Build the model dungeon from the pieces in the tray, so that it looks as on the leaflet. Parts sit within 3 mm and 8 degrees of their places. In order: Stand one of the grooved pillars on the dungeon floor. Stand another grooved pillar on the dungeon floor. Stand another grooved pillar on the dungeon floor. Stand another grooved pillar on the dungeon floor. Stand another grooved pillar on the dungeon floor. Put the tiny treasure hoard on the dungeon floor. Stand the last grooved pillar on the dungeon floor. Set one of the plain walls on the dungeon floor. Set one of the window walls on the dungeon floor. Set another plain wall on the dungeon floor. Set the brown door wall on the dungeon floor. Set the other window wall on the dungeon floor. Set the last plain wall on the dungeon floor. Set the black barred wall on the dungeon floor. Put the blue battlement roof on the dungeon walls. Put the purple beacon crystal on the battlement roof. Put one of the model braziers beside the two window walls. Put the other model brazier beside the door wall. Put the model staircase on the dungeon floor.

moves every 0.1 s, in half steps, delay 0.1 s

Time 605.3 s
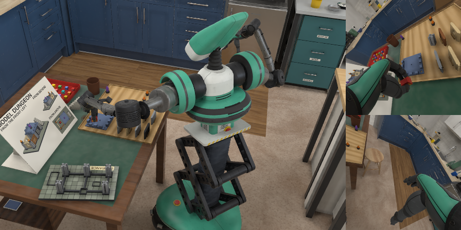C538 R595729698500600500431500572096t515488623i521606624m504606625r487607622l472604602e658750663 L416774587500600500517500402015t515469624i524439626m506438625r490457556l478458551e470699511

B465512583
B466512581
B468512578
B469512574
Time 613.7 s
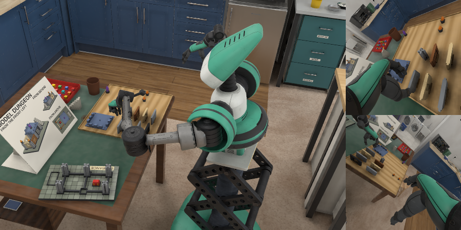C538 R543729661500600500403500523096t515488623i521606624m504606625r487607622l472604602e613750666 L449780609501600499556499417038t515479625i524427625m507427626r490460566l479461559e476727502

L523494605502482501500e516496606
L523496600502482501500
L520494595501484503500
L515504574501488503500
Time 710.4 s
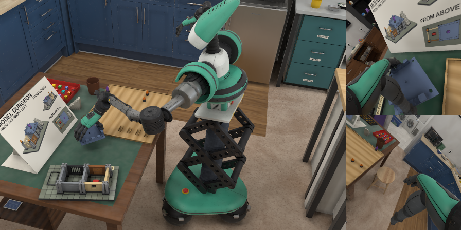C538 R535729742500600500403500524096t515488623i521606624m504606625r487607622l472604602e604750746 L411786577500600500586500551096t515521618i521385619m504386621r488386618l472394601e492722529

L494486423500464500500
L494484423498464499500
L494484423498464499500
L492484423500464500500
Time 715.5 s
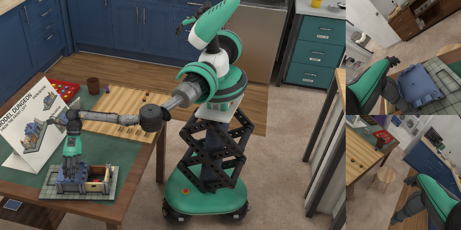C538 R535729742500600500403500524096t515488623i521606624m504606625r487607622l472604602e604750746 L404773512500600498501502600096t515529613i521378614m504377615r487377611l471382591e491720531

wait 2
Lt500498502i500502502m500501501r500502501
Lt500494505i501507506m501505504r500524506l500506505
Lt501489508i502511509m502511508r500564496l503541515
Lt497486508i502512508m502514509r502575469l506571498
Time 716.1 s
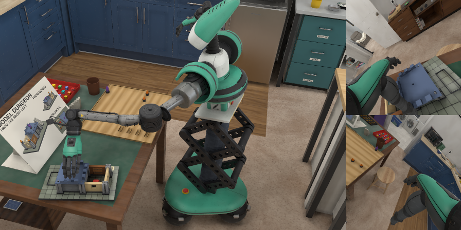C538 R535729742500600500403500524096t515488623i521606624m504606625r487607622l472604602e604750746 L404773512500600498501502600096t515525616i522382617m504380617r487392616l472386595e490720531

Lt501489505i501510505m502512506r503554452l507569465
Lt500494502m501507503r502520462l505537455
Lr501504482l502509472
Ll500500490
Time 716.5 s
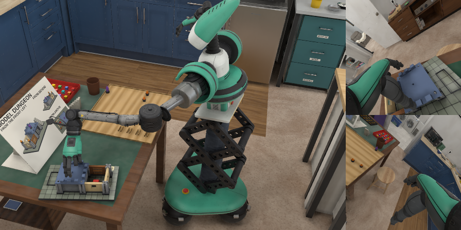C538 R535729742500600500403500524096t515488623i521606624m504606625r487607622l472604602e604750746 L404773512500600498501502600096t515512623i523394624m507394625r490459571l479461566e490720531

Lr500501497l500500496
hold
Lt500496501i500503501m500502500
L500496506501504503500t500487501i500511501m500507500
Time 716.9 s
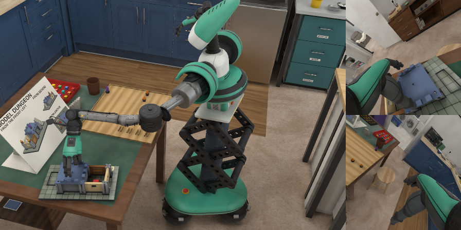C538 R535729742500600500403500524096t515488623i521606624m504606625r487607622l472604602e604750746 L404773512500600498501502600096t515512623i523394624m507394625r490460567l478461560e490720531

L502492518501510503500t500483501i500516501m500513500
L505494534501520503500t500485500i501513500m500513500
L503498550501528503500t500487500i501512500m500513500
L503502561501534503500t500487500i500513500m500512500
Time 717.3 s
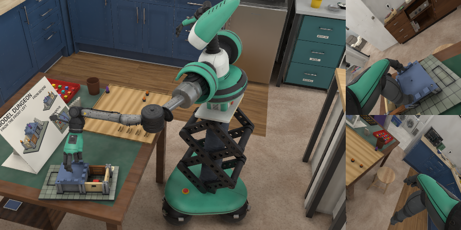C538 R535729742500600500403500524096t515488623i521606624m504606625r487607622l472604602e604750746 L405773517498600498511502599071t515495624i524410625m506408625r490460566l478461560e493719529

L503504567501538503500t500487500i500513500m500512500
L505504568500538504500t500490500i500511500m500512500
L505504566500538504500t500498500i500505500m500511500
L505504566500538504500t500499500i500504500m500505500
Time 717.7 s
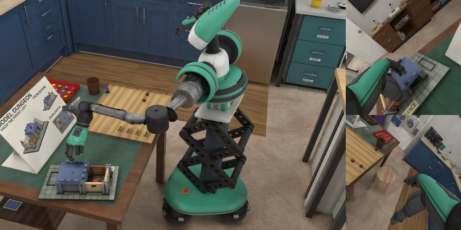C538 R535729742500600500403500524096t515488623i521606624m504606625r487607622l472604602e604750746 L405774531495600500537502593042t515481624i524425625m506423625r490460566l478461560e497717525

L503504567500538504500t500498500m500503500
L503504567500538504500t500498500r500500499
L505504568500538504500t500501500m500500501
L505504568500538504500t500499500i500501500m500501500
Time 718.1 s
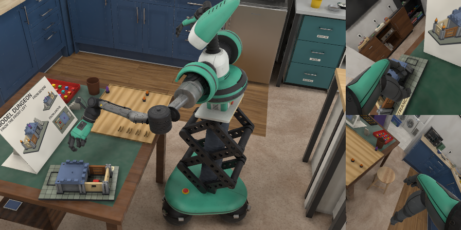C538 R535729742500600500403500524096t515488623i521606624m504606625r487607622l472604602e604750746 L406775546492600501561504579037t515480624i524428625m506427625r490460566l478461560e500716523

L505504568500538504500t501491499i499505500m500505499r500500499l500500498
L503504567498538506500t500498500i500499500m500501499r500500501l501500500
L503506567498538506500i500498500m500499500r500500501
L505506568498538506500l500500501
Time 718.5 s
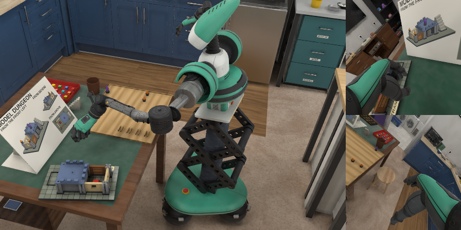C538 R535729742500600500403500524096t515488623i521606624m504606625r487607622l472604602e604750746 L407776560489599503581507559031t515476624i523430625m506429625r490460566l479461559e501715523

L505504566498536506500i500499500
L505504568498536506500
L505504568498538506500
L503504567497538508500
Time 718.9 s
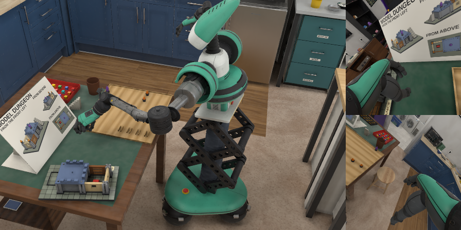C538 R535729742500600500403500524096t515488623i521606624m504606625r487607622l472604602e604750746 L408777575486599504593512535036t515478624i524428625m506428625r490460566l478461560e500716523

L503504567497538508500
L503506567497538508500
L505506568498538506500
L505504568495538507500
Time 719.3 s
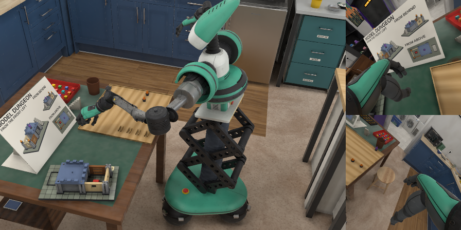C538 R535729742500600500403500524096t515488623i521606624m504606625r487607622l472604602e604750746 L409778590482598506598517507036t515478624i524428625m506428625r490460566l478461560e498718524

L505504568495536507500e482506513
L505504568495536507500
L503502567495538507500
L505506568495538507500
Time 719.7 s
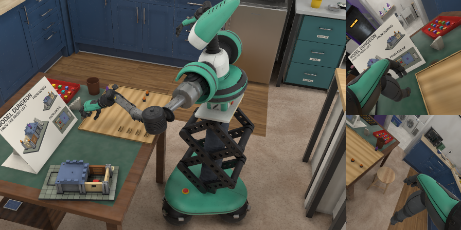C538 R535729742500600500403500524096t515488623i521606624m504606625r487607622l472604602e604750746 L410779604480598508596521480036t515478624i524428625m506428625r490460566l478461560e494720527

L504504570495536509500
L505504568495536509500
L505504568495536509500
L505504568495538509500
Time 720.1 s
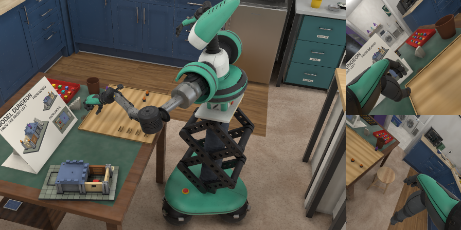C538 R535729742500600500403500524096t515488623i521606624m504606625r487607622l472604602e604750746 L410780619476597510585525454036t515478624i524428625m506428625r490460566l478461560e490723532

L505504568493538508500
L505504568493536508500
L505504568493536508500
L505506568493536508500
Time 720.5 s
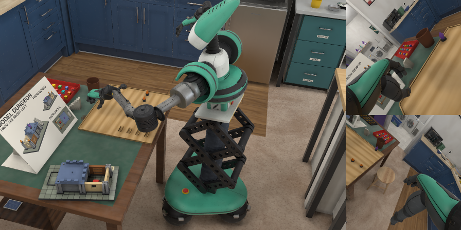C538 R535729742500600500403500524096t515488623i521606624m504606625r487607622l472604602e604750746 L411781633473596511568527432036t515478624i524428625m506428625r490460566l478461560e485726538

L505504568493536508500
L505502568492536510500e471498543
L507504569492536510500
L505504568492536510500
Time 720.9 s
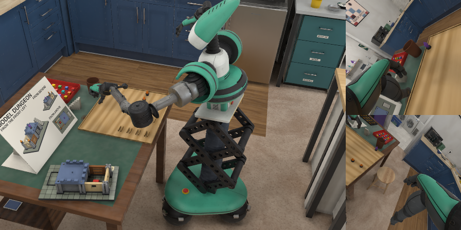C538 R535729742500600500403500524096t515488623i521606624m504606625r487607622l472604602e604750746 L412782648470595513546526415036t515478624i524428625m506428625r490460566l478461560e479728546

L507506569490536509500
L505504568490536509500
L505504568490536509500
L505502568490536509500
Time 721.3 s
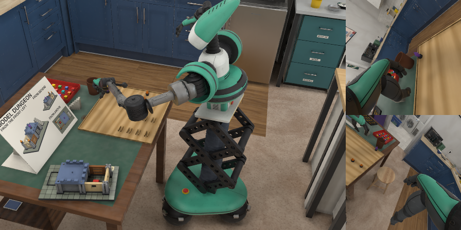C538 R535729742500600500403500524096t515488623i521606624m504606625r487607622l472604602e604750746 L413783662468594514520522405036t515478624i524428625m506428625r490460566l478461560e473728558

L507504569490538511500
L507504569490536511500
L505504568490536511500
L503502548493526508500e493500553
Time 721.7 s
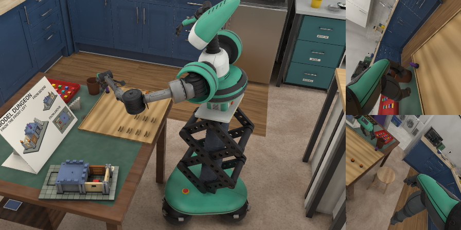C538 R535729742500600500403500524096t515488623i521606624m504606625r487607622l472604602e604750746 L414784677465592516493514401036t515478624i524428625m506428625r490460566l478461560e469730572

L503500520
hold
hold
hold
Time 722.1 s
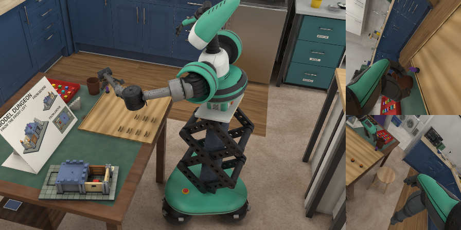C538 R535729742500600500403500524096t515488623i521606624m504606625r487607622l472604602e604750746 L414784681464592517485512402036t515478624i524428625m506428625r490460566l478461560e468730579

hold
L502502529494514504500
L503502555490528509500
L507504569490534511500
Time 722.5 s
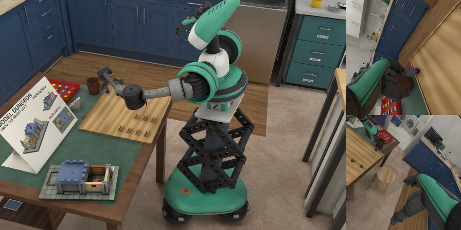C538 R535729741500600500403500524096t515488623i521606624m504606625r487607622l472604602e604750746 L414784685463591517478509403036t515478624i524428625m506428625r490460566l478461560e468730581

L505504562490530509500
L504508546491522507500
L502510529496514505500
L502508511499508504500
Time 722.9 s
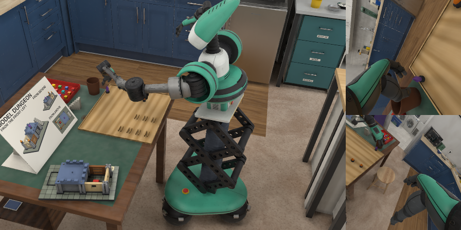C538 R535729742500600500403500524096t515488623i521606624m504606625r487607622l472604602e604750746 L415786696461590518459501409036t515478624i524428625m506428625r490460566l478461560e469731598

hold
hold
hold
L500504500500506500500
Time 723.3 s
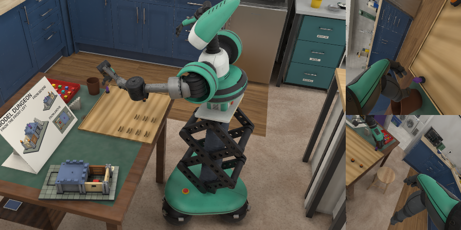C538 R535729742500600500403500524096t515488623i521606624m504606625r487607622l472604602e604750746 L415787697460590519457500410036t515478624i524428625m506428625r490460566l478461560e470731601

L501508498498512499500
L503510497501516498500
L503510497501520498500
L503512497500522500500
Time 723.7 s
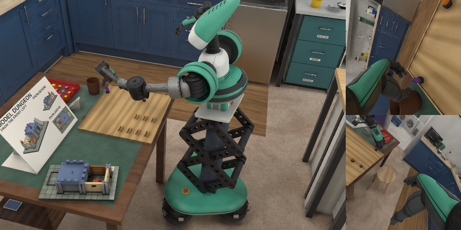C538 R535729742500600500403500524096t515488623i521606624m504606625r487607622l472604602e604750746 L415789697463590522449500414036t515478624i524428625m506428625r490460566l478461560e471732603

L503514499500522500500
L503526499500516500500
L503536499500510500500t500498500i500502500m500502500
L501542498500506500500t500492500i500508500m500508500
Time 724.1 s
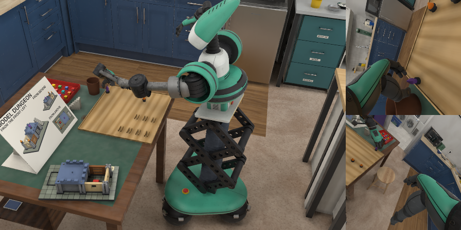C538 R535729742500600500403500524096t515488623i521606624m504606625r487607622l472604602e604750746 L416793697466590527438500422036t515478624i524428625m506428625r490460566l478461560e473733609

L500538500t500494500i500506500m500506500
L500524500i500502500m500502500r500500499l501500499
Lt500501500i500501500m500501500l501500500
Lt500497500i500505500m500505500
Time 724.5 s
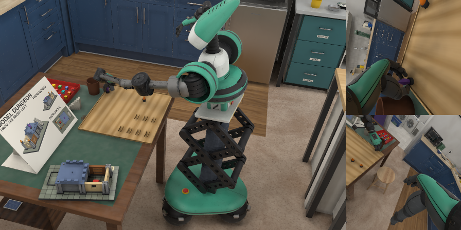C538 R535729742500600500403500524096t515488623i521606624m504606625r487607622l472604602e604750746 L416800697467590528436500423024t515472624i524433625m506433625r490460566l479461560e476735616

Li500505500m500505500
Li500505500m500505500
Lt500497500i500505500m500505500
Lt500497500i500505500m500505500
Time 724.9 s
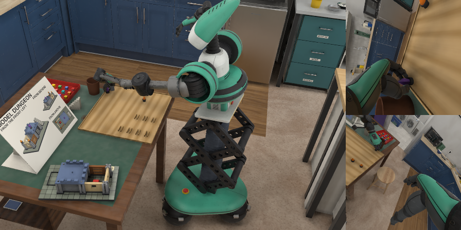C538 R535729742500600500403500524096t515488623i521606624m504606625r487607622l472604602e604750746 L416800697467590528437500423016t515470624i524439625m506439625r490460566l479461560e476735616

Lt500501500i500505500m500505500
Lt500497499i500502499m500501499
Lt501490497i499503498m500503498r500499498l500499498
Lt501484495i499504498m499504497r500500497l501500497
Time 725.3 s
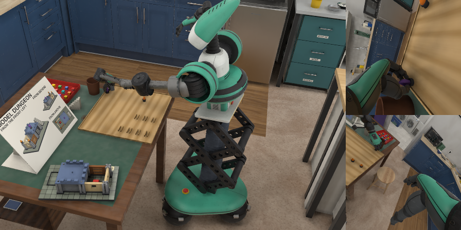C538 R535729742500600500403500524096t515488623i521606624m504606625r487607622l472604602e604750746 L416800697467590527437500423014t515471624i524442625m507442625r490460566l479461560e476735616

Li499505498m499505497r500500497l501500497
Lt501487496i499507498m499506497r500500497l501500497
Lt501488497r500500497
Lr500500497l500500498
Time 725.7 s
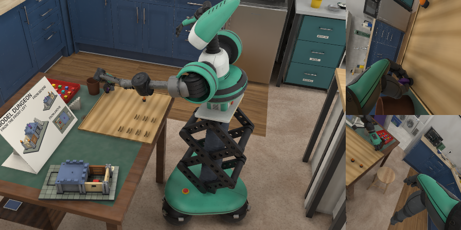C538 R535729742500600500403500524096t515488623i521606624m504606625r487607622l472604602e604750746 L416800697467590527437500423011t515467623i524441625m506441625r490460562l479461556e476735616

Lr500500497l500500498
L500496500
L499480497500498500500r500499497l500499498
L497462490501496498500
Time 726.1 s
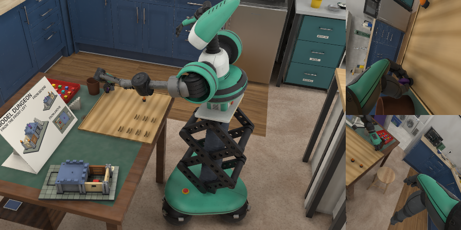C538 R535729742500600500403500524096t515488623i521606624m504606625r487607622l472604602e604750746 L416799697467590527437500423011t515467624i524441625m506441625r490460559l479461553e476735616

L497454467502486494500e464496412
L496454443502478490500r500499499l500499499
L496470424501470485500
L494480419504468484500
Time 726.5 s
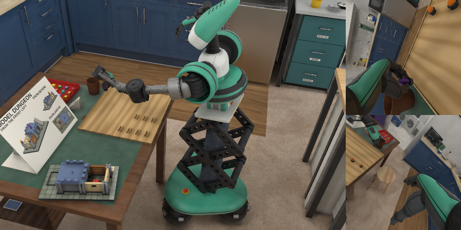C538 R535729742500600500403500524096t515488623i521606624m504606625r487607622l472604602e604750746 L415790688468592524446503416011t515467624i524441625m506441625r490459557l478459552e470734599

L495488417503466482500r499499499l500499499
L494490419502466484500
L494490419501466485500e505486412
L493490416501466485500e507480417
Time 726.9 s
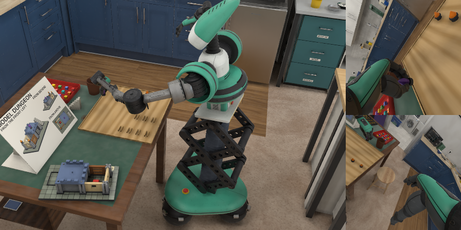C538 R535729742500600500403500524096t515488623i521606624m504606625r487607622l472604602e604750746 L414788671473595518470510405011t515467624i524441625m506441625r490458556l478458551e469734578

L493488416501464485500
L494488419499464487500
L494490419498466489500
L494490419498466489500
